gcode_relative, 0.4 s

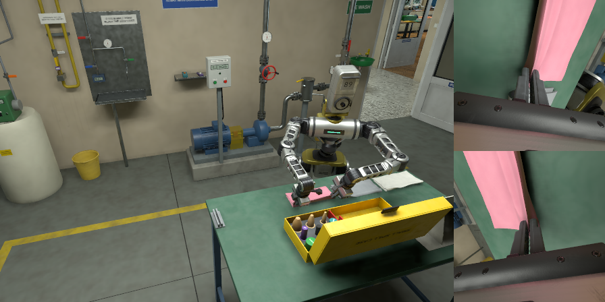R 516 -200 31, -45 -11 -88, 80 39 -46, 5. L 419 -2 31, -36 -30 -89, -80 -40 45, 5. Base. Camera 1784 -320 1037, -85 -17 -49, -19 98 -2

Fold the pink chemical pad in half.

T1 G91 G1 X4.9 Y2.6 Z-3.3 A0.0 B0.4 C0.4 S0.0
T2 G91 G1 X4.9 Y2.6 Z-4.6 A0.1 B0.6 C0.0 S0.0
